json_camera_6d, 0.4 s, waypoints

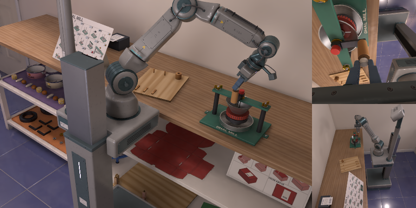R 342 -77 1434, -37 62 69, -60 40 -69, 17. Base. Camera 929, 4 -84 -53
{"arm": {"position": [0.342, -0.077, 1.434], "rotation": [0.707, 0.671, -0.224, -0.600, 0.401, -0.692], "gripper": 0.017}, "base": [0.000, 0.000, 0.000]}

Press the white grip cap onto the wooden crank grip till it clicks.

{"arm": {"position": [0.345, -0.075, 1.440], "rotation": [0.707, 0.671, -0.224, -0.600, 0.401, -0.692], "gripper": 0.008}, "base": [0.000, 0.000, -0.001]}
